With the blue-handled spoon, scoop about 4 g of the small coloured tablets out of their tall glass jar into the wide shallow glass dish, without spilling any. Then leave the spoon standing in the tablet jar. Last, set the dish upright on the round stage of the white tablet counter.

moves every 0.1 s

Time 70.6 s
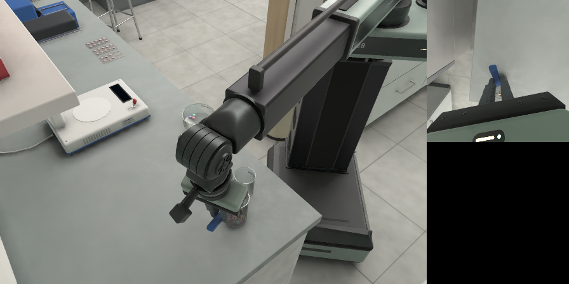C546 R498661353510597520410500544015e507596359

hold
hold
hold
hold
R500499500
R500496500e500496499
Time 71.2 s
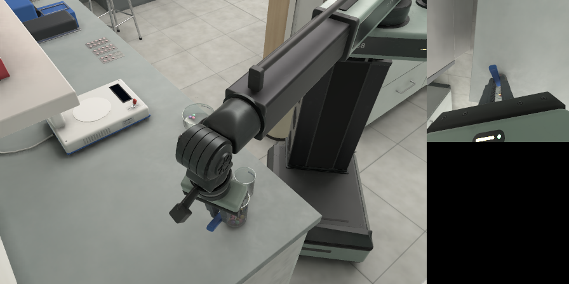C546 R498661353510597520410500544015e507595359

R500493500e500493499
R500494500e500495499
hold
hold
R501502502497500502500
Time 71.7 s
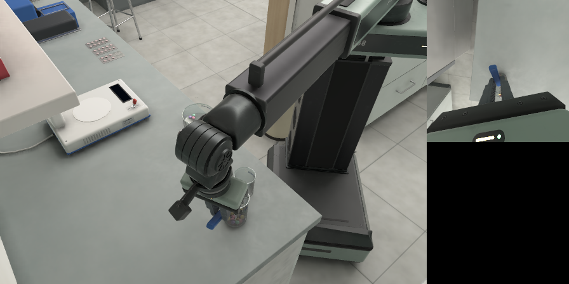C546 R498659353510597520410500544015e507594359

R502503503494500504500
R503503505492500504500
R503503505491500504500
R503502505491500504500
R503501504492500504500
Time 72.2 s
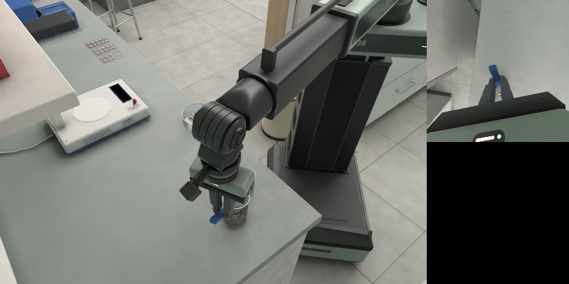C546 R500660355503600506410500544015e513594371

R503501504493500504500
R502500504495500503500
R501500502497500501500
hold
R500500500
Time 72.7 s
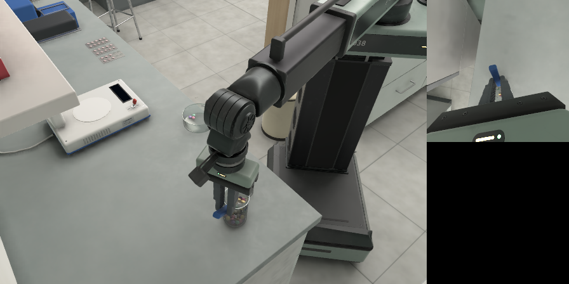C546 R501661356499600498410500544015e517594378

hold
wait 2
R500499502498500501500
R501499503495499503500
R502499503495499503500
R502499503497500502500
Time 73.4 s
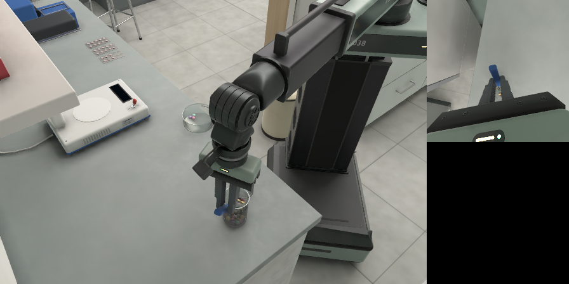C546 R501660357496600492410500543015e519594382

hold
R500499500499500500500
hold
hold
hold
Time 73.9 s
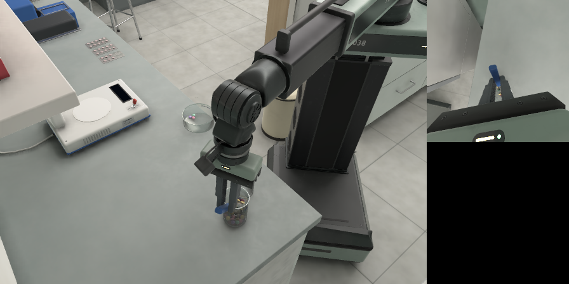C546 R501660358495599491410500543015e520594383

hold
hold
hold
hold
hold
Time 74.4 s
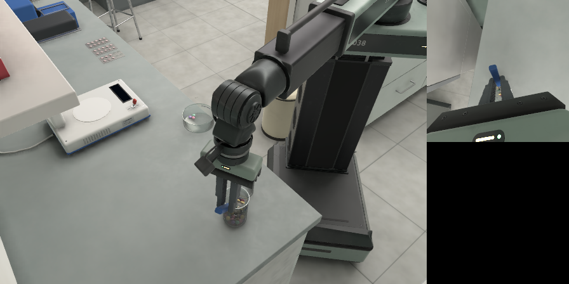C546 R501660358495599491410500543015e520594383

hold
hold
R501500500
hold
R501500500
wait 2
R500500499
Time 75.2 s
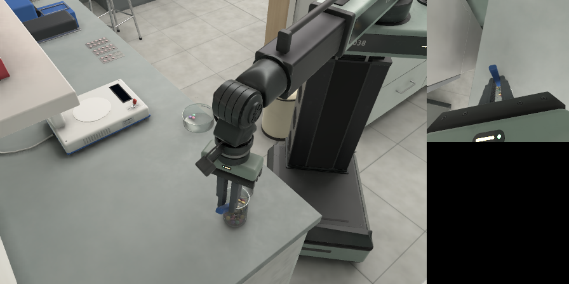C546 R502660358495599491410500543015e520594383

hold
R500500499
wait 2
R501499502498500501500
R502499503496500502500
R502498504495501502500
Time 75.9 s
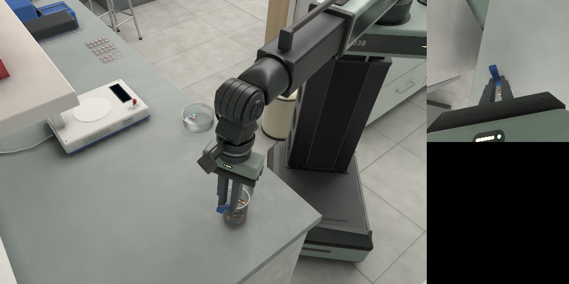C546 R502660358494599488410500543015e522594385

R502498503496501502500
R501499501498500501500
hold
hold
hold
